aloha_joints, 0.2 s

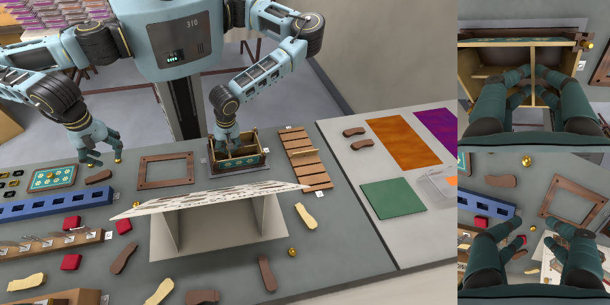R joints 94 98 -85 137 96 -97 -50, 313 -340 181, 0 0 -100, 0 100 0, 33, tips 19 -25 131, 19 25 131, -19 25 131, -19 -25 131. L joints 94 19 -107 107 -92 76 -21, 382 17 65, 1 4 -100, -32 -95 -4, 0, tips 18 6 130, 19 -8 130, -19 -8 131, -19 7 130. Torso joints 674. Base. Camera 786 -194 691, -50 27 -82, 47 88 -1
[1.642, 0.331, -1.874, 1.870, -1.599, 1.321, -0.363, 0.00, 0.018, 0.006, 0.130, 0.019, -0.008, 0.130, -0.019, -0.008, 0.131, -0.019, 0.007, 0.130, 1.646, 1.704, -1.484, 2.398, 1.681, -1.684, -0.875, 0.30, 0.019, -0.025, 0.131, 0.019, 0.025, 0.131, -0.019, 0.025, 0.131, -0.019, -0.025, 0.131, 0.674, 0.000, 0.000, 0.000]

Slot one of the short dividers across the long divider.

[1.638, 0.330, -1.878, 1.868, -1.604, 1.317, -0.363, 0.00, 0.018, -0.020, 0.114, 0.019, 0.031, 0.099, -0.019, 0.031, 0.098, -0.019, -0.030, 0.099, 1.646, 1.704, -1.484, 2.397, 1.681, -1.684, -0.875, 0.30, 0.019, -0.025, 0.131, 0.019, 0.025, 0.131, -0.019, 0.024, 0.131, -0.019, -0.024, 0.131, 0.674, 0.000, 0.000, 0.001]
